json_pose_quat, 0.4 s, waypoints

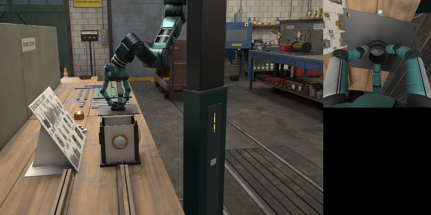R -70 523 237, 1 0 -100, -84 -54 0, 42, tips 0 -29 152, 26 15 152, -26 15 151. Base. Camera -1067 1308 517, 67 -70 -23, -72 -69 -1
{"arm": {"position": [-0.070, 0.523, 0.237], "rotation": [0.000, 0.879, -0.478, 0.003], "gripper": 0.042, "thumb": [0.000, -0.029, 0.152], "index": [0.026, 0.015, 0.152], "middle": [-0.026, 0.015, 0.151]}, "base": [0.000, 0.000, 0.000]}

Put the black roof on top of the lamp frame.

{"arm": {"position": [-0.069, 0.523, 0.232], "rotation": [-0.002, 0.879, -0.477, -0.002], "gripper": 0.028, "thumb": [0.000, 0.002, 0.136], "index": [-0.011, -0.008, 0.128], "middle": [0.010, -0.006, 0.128]}}
